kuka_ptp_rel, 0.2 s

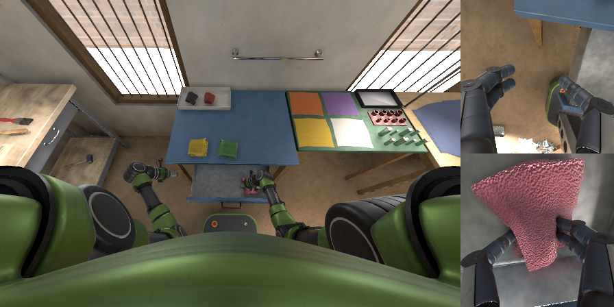R joints -7 -8 71 39 -64 80, 357 -135 669, 0 -9 -100, -1 -100 9, 58, tips 0 -38 146, 12 36 146, -12 37 146. L joints 38 -11 106 37 -103 55, 383 364 852, 25 10 -96, 6 -99 -9, 65, tips 0 42 145, 12 -40 146, -12 -40 146. Torso joints 719. Base. Head 0 63. Camera 94 1 1705, 45 0 -89, 0 -100 0

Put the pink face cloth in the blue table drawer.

R: PTP_REL {A1 0.41, A2 -0.05, A3 0.08, A4 -0.06, A5 -0.26, A6 -0.29}
R: GRIP(80.4)
R: SET_thumb({thumb_x 0.0, thumb_y -9.8, thumb_z -0.4})
R: SET_index({index_x 0.0, index_y 12.3, index_z -0.6})
R: SET_middle({middle_x 0.0, middle_y 12.3, middle_z -0.9})
L: GRIP(65.0)
